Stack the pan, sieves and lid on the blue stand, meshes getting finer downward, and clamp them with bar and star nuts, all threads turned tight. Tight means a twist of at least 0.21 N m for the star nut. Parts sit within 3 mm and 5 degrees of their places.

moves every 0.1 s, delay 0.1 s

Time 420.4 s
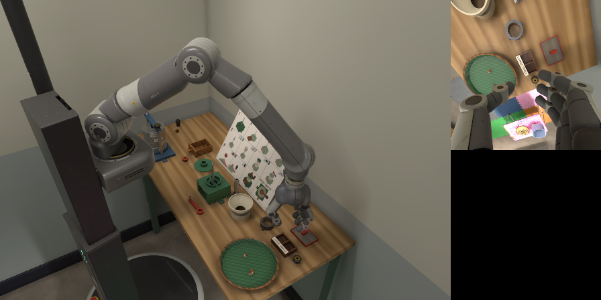C538 R554733438499600501600501507044t500465676i530533678m500532678r470533678e486600458

R516545480499496499500
R510544488499496499500
R505539495
R502527499500498498500
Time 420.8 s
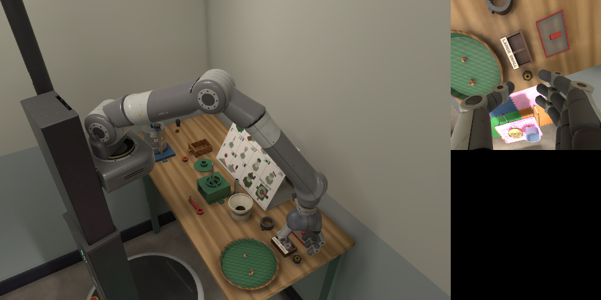C538 R561752430498600500599502513044t500465676i530533678m500532678r470533678e493618453

R500516500
R500508500
R500505501
hold
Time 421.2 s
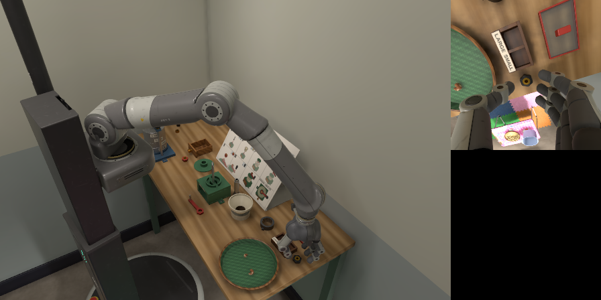C538 R561758430500600500599500514044t500465676i530533678m500532678r470533678e494621452

hold
hold
hold
R500507500
R499514500
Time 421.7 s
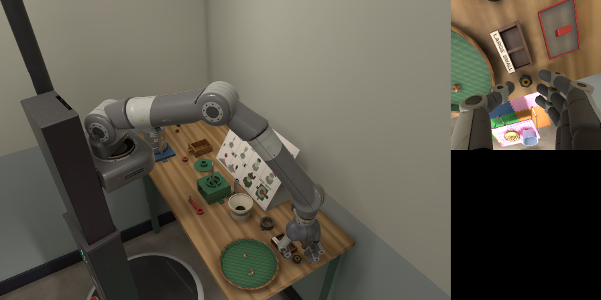C538 R561759430500600500599500514044t500465676i530533678m500532678r470533678e494622452

R499515500
R500511500t500504500i500496500m500496500r500496500
R500506501t500512500i500488500m500489500r500488500
R500504501t500503500i500499500m500499500r500499500
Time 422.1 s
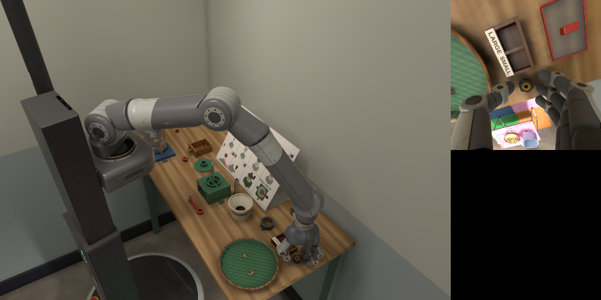C538 R561765430500600500599500514040t500467676i530531678m500530678r470531678e495625451

R500502500t500502500i500498500m500498500r500498500
Rt500501500i500499500m500499500r500499500
Rt500505499i500496500m500497500r500496500
Rt500503500i500497500m500497500
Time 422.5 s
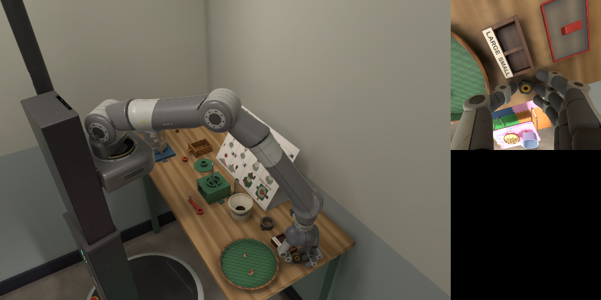C538 R561765430500600500599500514032t500471676i530526678m500526678r470526678e495626451

Rt500501500i500499500m500499500r500499500
Rt500502499i500499499m500498499r500499499
R500498500t500506498i500498499m500497499r500498499
R499490500500499500500t500507498i500497499m500496499r500497499
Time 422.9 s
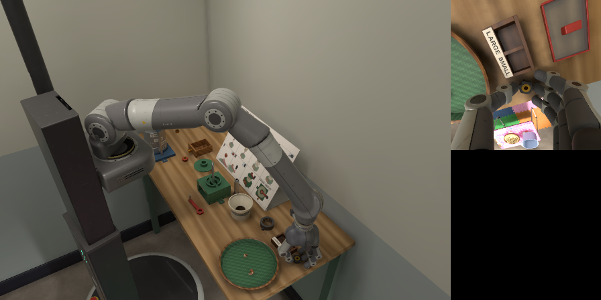C538 R561765430500600500599500514028t500474676i530524678m500525678r470524678e495626451

R499479500500498500500
R499464501500495500500i500498500m500495499r500498500
R499453502500492500500t500505499i500498500m500494499r500498500
R495448506500491501500m500493498
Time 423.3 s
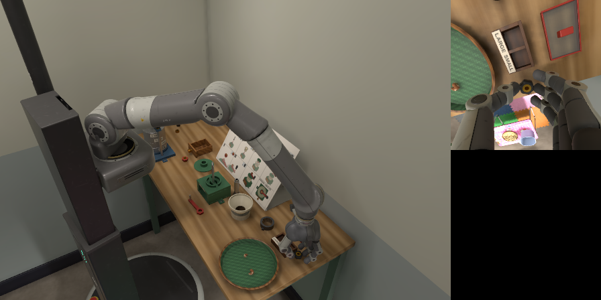C538 R561754430501600500598499520027t500476675i530521677m500526678r470521677e491614452

R490448511500490501500m500492498r500498500
R485453519500488501500t500505499i500499500
R479459526500488501500i500499500
R473467532500489501500
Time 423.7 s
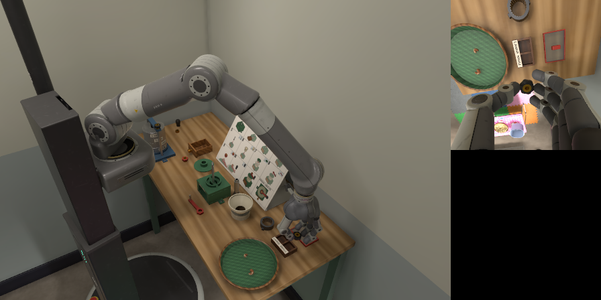C538 R556732436500600500593500536026t500477675i530520677m500526678r470519677e482596456

R470475536500489501500i500499500m500491498r500499500
R467484539500489501500
R466490541500490501500
R465494541500491501500
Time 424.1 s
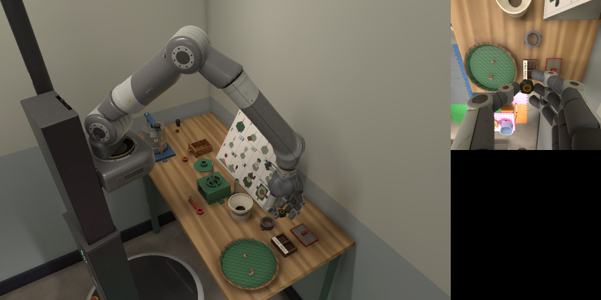C538 R542723452500600499586500550026t500476675i530519677m500526679r470518677e472582464

R465494542501491501500
R465494542501491501500
R465495541500491501500
R465495541500491501500
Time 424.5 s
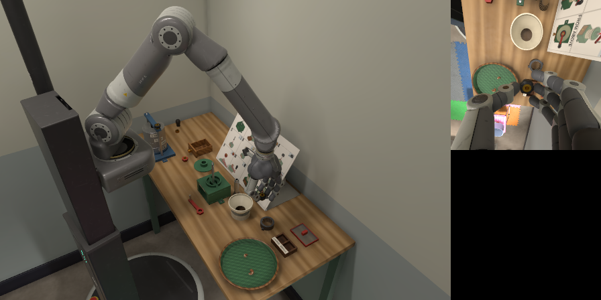C538 R526720469500600500579500562026t500476675i530519677m500526679r470518677e463573471

R466495541500491501500
R466494541500491500500
R465494541500491500500
R465495541501491501500
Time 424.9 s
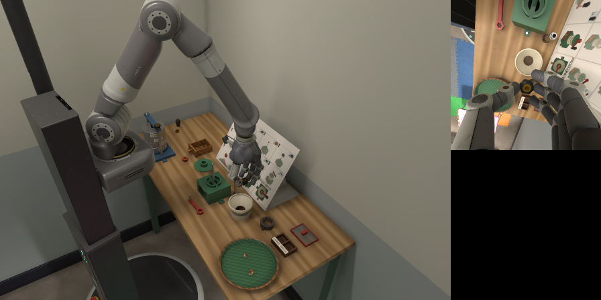C538 R510718487501600499569500572026t500476675i530519677m500526679r470518677e453566479

R465495541501491501500
R466495541500491501500
R465495541500491501500
R465495541500491500500
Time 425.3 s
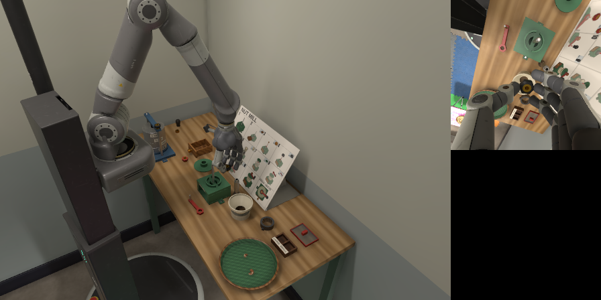C538 R494715505500600499558500581026t500476675i530519677m500526679r470518677e444562486

R466494541501491500500
R465494541501491501500
R465495540500491501500
R466495541500491501500
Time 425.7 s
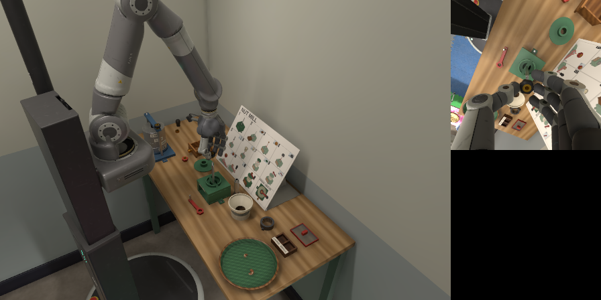C538 R479713523500600499547500589026t500476675i530519677m500526679r470518677e436560491

R465495541501491501500
R466495541501491500500
R466494541500491500500
R465494541500491501500
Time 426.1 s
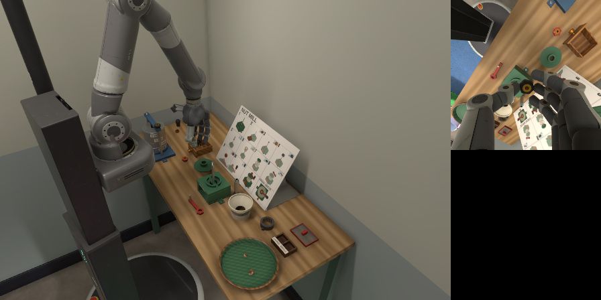C538 R463711540501600499534500594026t500476675i530519677m500526679r470518677e430559497

R465495541501491501500
R466495541501491501500
R466495541501491501500
R465495541500491500500
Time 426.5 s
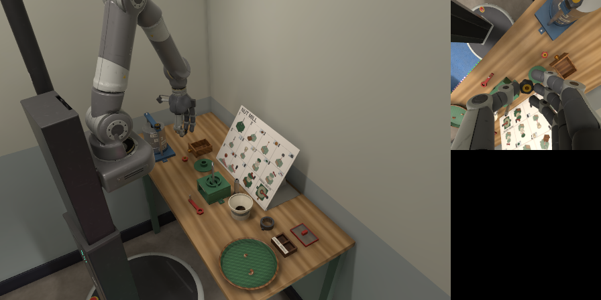C538 R447708558500600499520501598026t500476675i530519677m500526679r470518677e427560504

R465495541500491500500
R466494541501491501500
R466494541501491501500e501508519
R466495540501491500500e501509522
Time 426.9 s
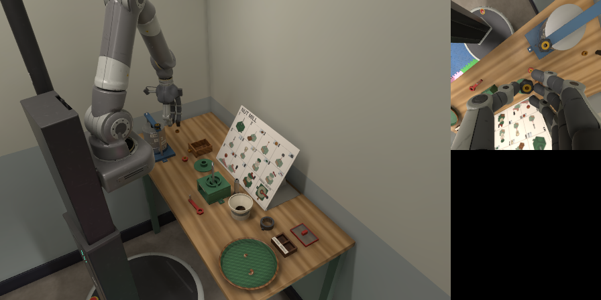C538 R431706576500600499507501600026t500476675i530519677m500526679r470518677e426563512

R465495541501491500500
R465495541500491500500
R465495541500492500500
R466496541501493501500i500499500m500490497
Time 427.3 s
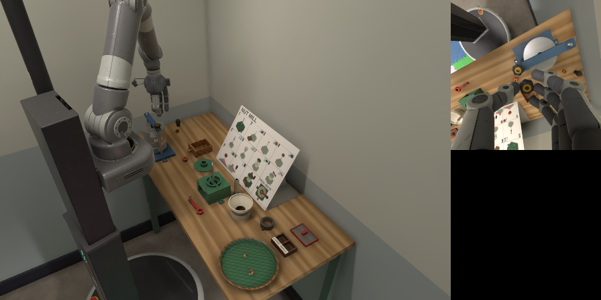C538 R416704594501600499493501600026t500476675i530519677m500526679r470518677e425568524

R466497540501493501500
R469499537501492500500
R472502532501492500500
R480505523500493500500
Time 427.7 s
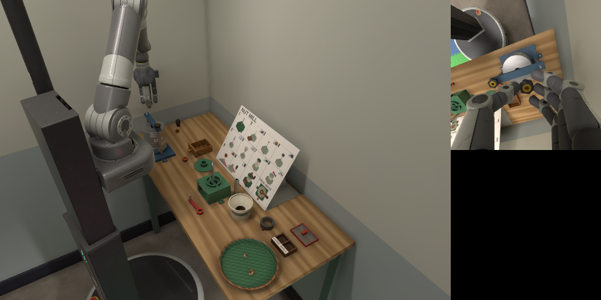C538 R401703610500600499482501598026t500476675i530518677m500525679r470518677e421575536

R489506513501494500500
R496505506501495500500
R498503502501497501500
R500502500
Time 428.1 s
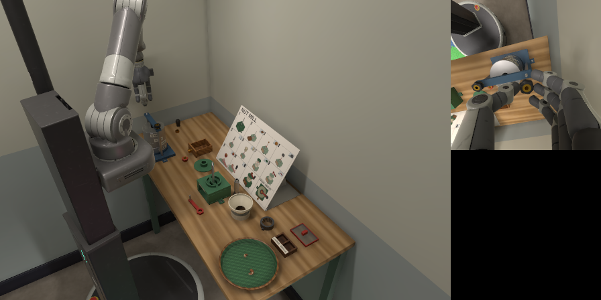C538 R396705616500600499474501596026t500476676i530518677m500525679r470518677e421578540

hold
hold
hold
R500509499
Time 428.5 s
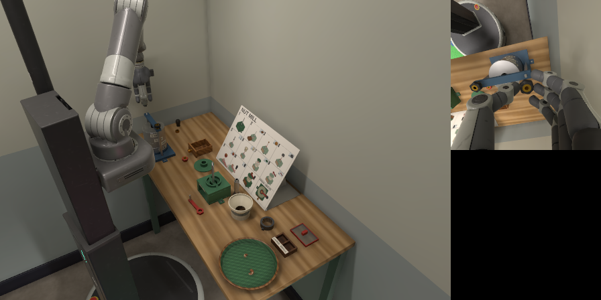C538 R396706616500600500473500596026t500476676i530518677m500525679r470518677e421578540

R501518498
R501521499
R501520499
R500517499
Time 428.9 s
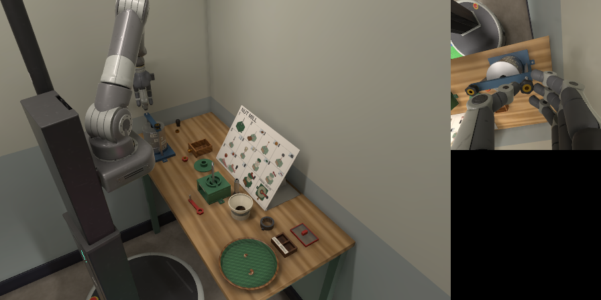C538 R396713615500600500473500596026t500476676i530518677m500525679r470518677e421582543

R500514500
R501509500
R501505500
hold
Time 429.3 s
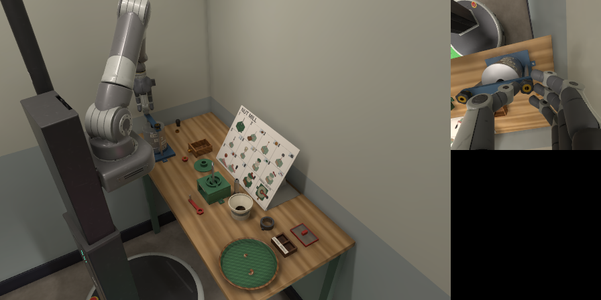C538 R397719615500600500473500596026t500476676i530518677m500525678r470518677e421584545

R500500499
hold
hold
R499500500500507500500
R499500500500518500500
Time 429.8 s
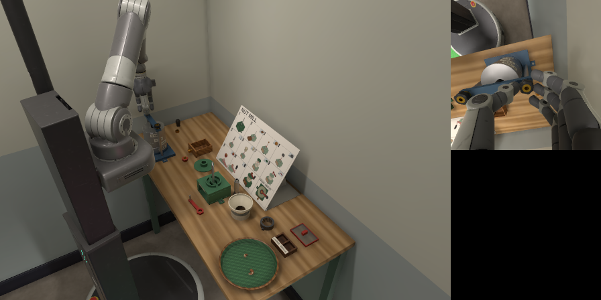C538 R397719615500600500474500597026t500476676i530518677m500525678r470518677e421584545

R499500500500534500500
R499501500499547500500
R499500501499553500500
R499500501500555500500
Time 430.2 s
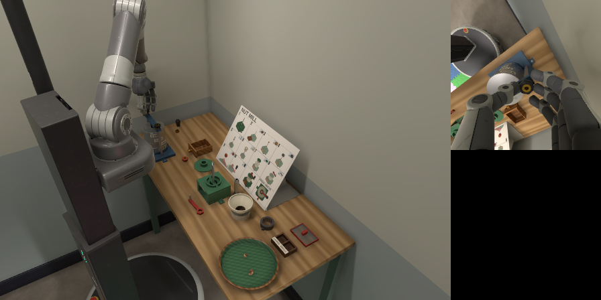C538 R396719615500600500531501595026t500476676i530518677m500525678r470518677e414582545

R499500500500555500500
R500500500500554500500
R500500500500554500500e484499499
R500500500500551500500t500505499m500493498
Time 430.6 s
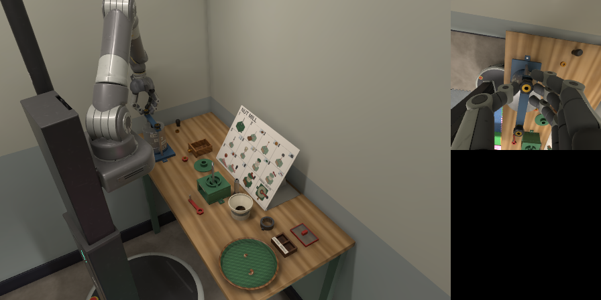C538 R396719615499600500591501541026t500475676i530518677m500525678r470518677e407581545

R501501500500532500500t500502500m500498500
R502501500500511499500t500499500i500501500m500501500r500501500
R503502500t500498500i500503500m500502500r500503500
R505504502t500497500i500504500m500504500r500504500
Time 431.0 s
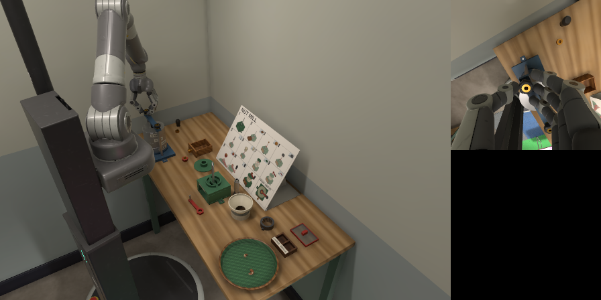C538 R396719615500600500600500503028t500474676i530518677m500525678r470519677e404581544

R510503511t500496499i500505500m500505500r500505500
R515501519t500497499i500507501m500502500r500507501
R523500515i500506501
R528500504i500505501r500504501
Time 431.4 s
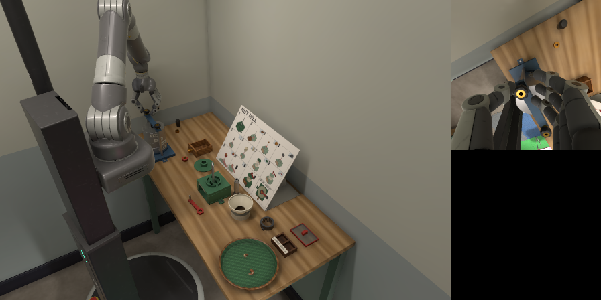C538 R401720621500600500600500503040t500466677i530525677m500529678r470525678e406585548

R526499489t500504499
R520500475t500506498r500502500
R504500467t500506499
R488500468t500501500r500501500
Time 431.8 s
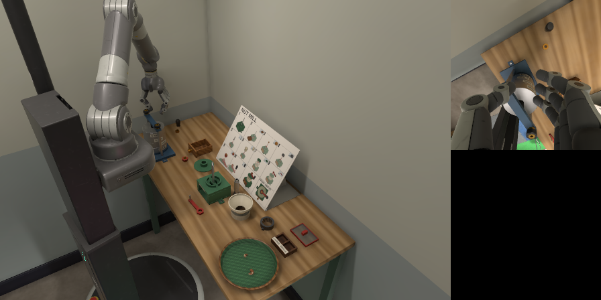C538 R411720617500600500600500502034t500472674i530528678m500529678r470528678e410581544

R476500483t500497501
R471501498t500496501
R474500512t500493502
R482500524t500492502
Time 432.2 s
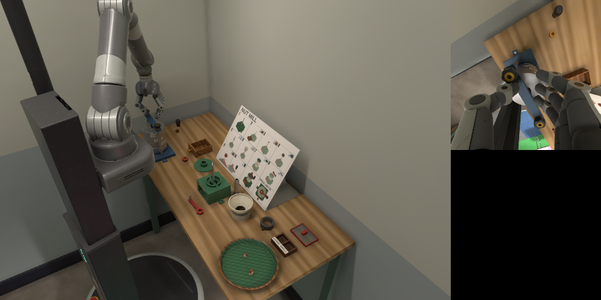C538 R401720610500600500600500503032t500474674i530528678m500529678r470529678e405580543

R497500530
R511500527t500499501
R522499515
R527499503t500502500
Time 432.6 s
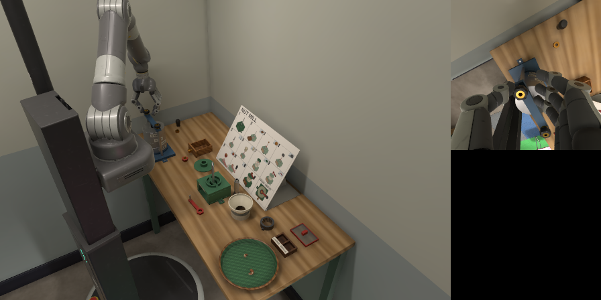C538 R401720621500600500600500504041t500465677i530528678m500529678r470529678e406585548

R525500489t500505499
R520500476t500508499
R505500467t500508498
R489500464
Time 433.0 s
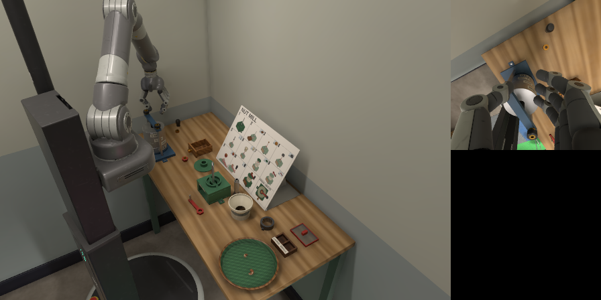C538 R411720617500600500600500501035t500471676i530528678m500529678r470529678e409581544

R475500481
R471501498t500497501e491498499
R475501512t500495501e493505506
R483499523t500494502e493511512
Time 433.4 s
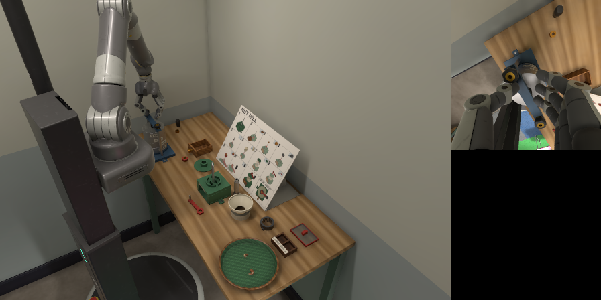C538 R401720610500600500600500503032t500474675i530528678m500529678r470529678e406580543

R497499530t500496501
R511500528t500498500
R522500516
R528499503t500501500
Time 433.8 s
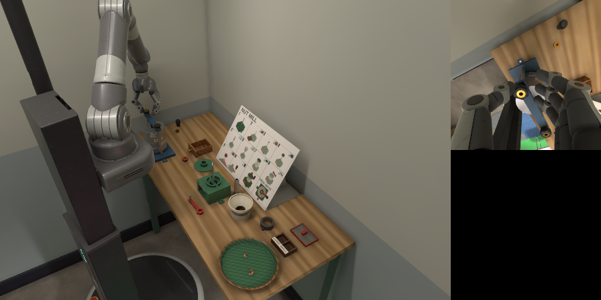C538 R401720621500600500600500504040t500465676i530528678m500529678r470529678e407585548

R526499489t500504499
R520500476t500508499
R505501467t500508499
R489500464
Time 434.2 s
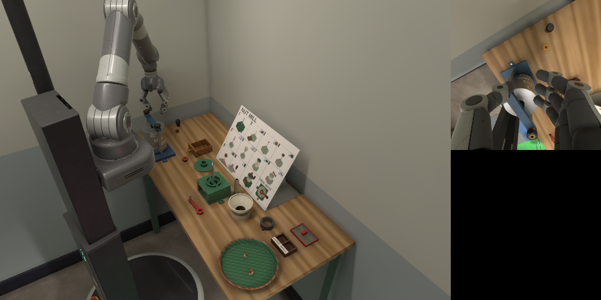C538 R411720617500600500600500501034t500471675i530528678m500529678r470529678e410581544

R475500481
R471501498t500498500
R475500513t500496501
R482499522t500494501
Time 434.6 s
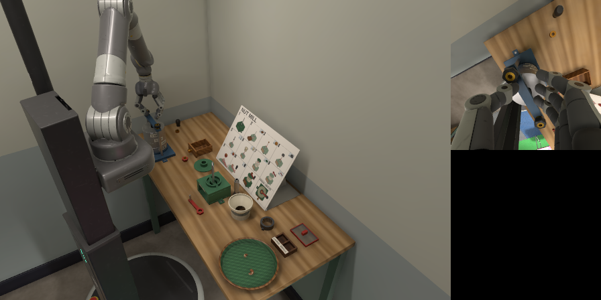C538 R401720610500600500600500503032t500474675i530528678m500529678r470529678e405580543

R491499519t500496501
hold
R500500500
hold
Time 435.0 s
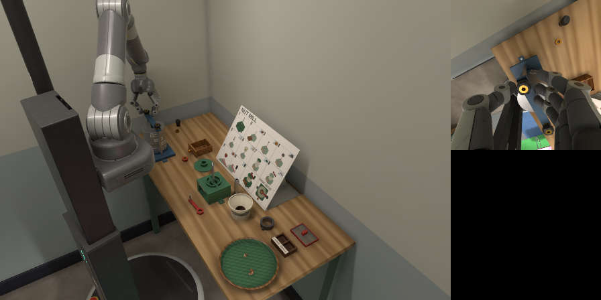C538 R398720616500600500600500504038t500468676i530528678m500529678r470529678e404582545

hold
Rt500501500
R501499501
R506499510
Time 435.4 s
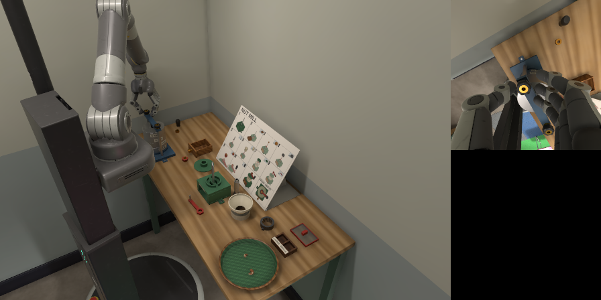C538 R398720616500600500600500504038t500468676i530528678m500529678r470529678e404582545

R513500519t500501499
R522500516t500503499
R528500504
R527499488t500505499
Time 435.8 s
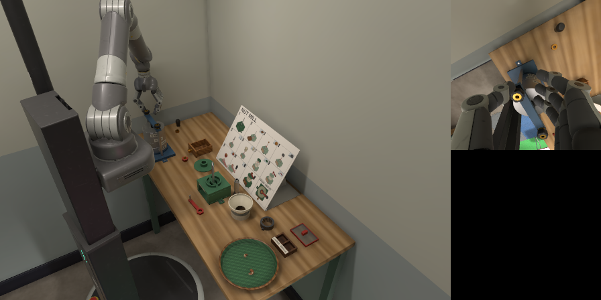C538 R403720622500600500600500504040t500465677i530528678m500529678r470529678e408585548

R520500475t500507499
R504501467t500505499
R488500471
R477500484t500498500
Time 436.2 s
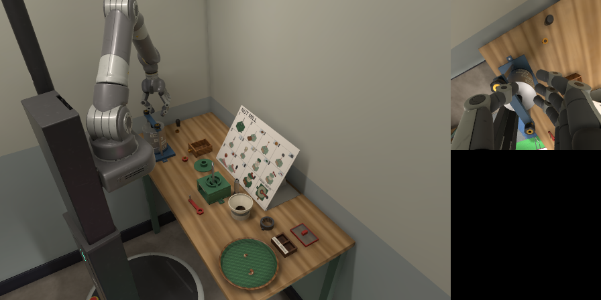C538 R409720613500600500600500503031t500474675i530528678m500529678r470529678e409580543

R473501497t500496501
R474500511t500493502
R481500523t500491502
R496499531t500493502
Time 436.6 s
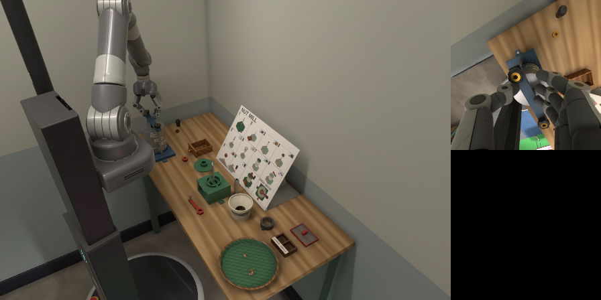C538 R399720612500600500600500504035t500471676i530528678m500529678r470529678e404581544

R511500528
R523500515
R527500503t500501500
R525500489t500504499
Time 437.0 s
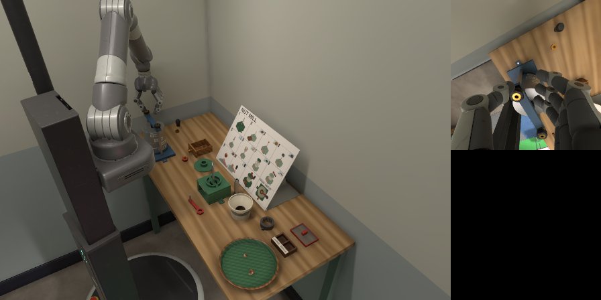C538 R403720622500600500600500504043t500462677i530528678m500529678r470529678e407585548

R520500476t500508498
R506500467t500508498
R490501462t500506498
R476500479t500499500
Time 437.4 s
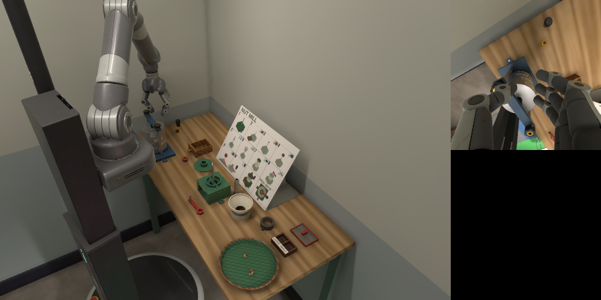C538 R410720613500600500600500502033t500473675i530528678m500529678r470529678e409580543

R471501497t500498501
R475501512t500496501
R482499522t500494502
R491499519t500496501
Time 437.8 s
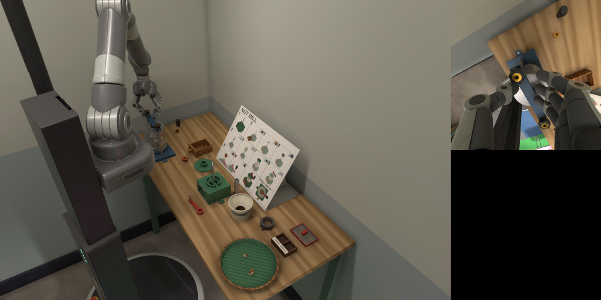C538 R399720612500600500600500504035t500470675i530528678m500529678r470529678e404581544

hold
hold
Rt500501500
Rt500501500
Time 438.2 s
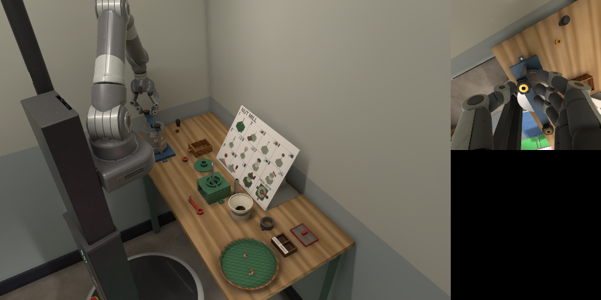C538 R398720615500600500600500504037t500468676i530528678m500529678r470529678e403581545

hold
R501500502t500501500
R507500511e508506506
R514500519
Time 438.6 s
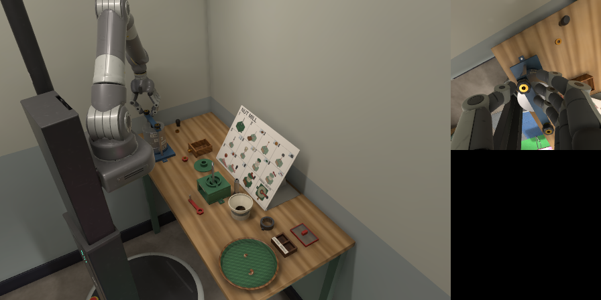C538 R398720616500600500600500504037t500468676i530528678m500529678r470529678e405583546

R523500516t500503499
R529500503
R526500486t500506499
R518500473t500507499
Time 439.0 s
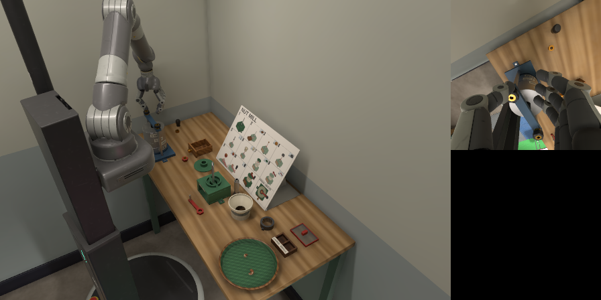C538 R407720622500600500600500503039t500467676i530528678m500529678r470529678e410584547

R501501466t500504499
R485499472
R474500487t500497501
R471500502t500496501
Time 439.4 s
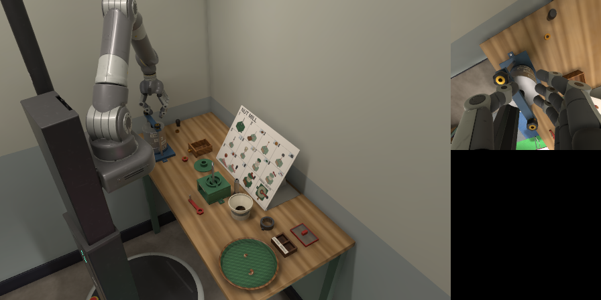C538 R407720610500600500600500503032t500474675i530528678m500529678r470529678e408579542

R476500516t500494502
R485500528t500493502
R503500531t500496501
R514500524t500499500
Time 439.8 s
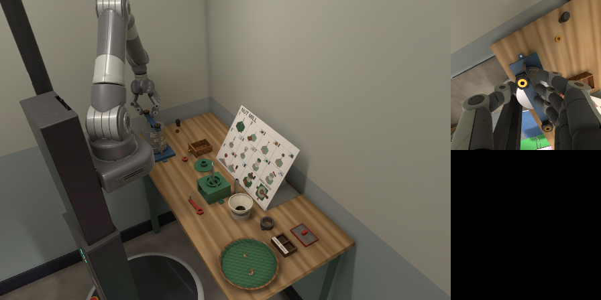C538 R398720617500600500600500504038t500467677i530528678m500529678r470529678e405583546

R503499512
R488500503t500502499i500496500m500495500r500496500
R484500495t500502499i500495500m500494500r500495500
R491501490i500495500r500495500
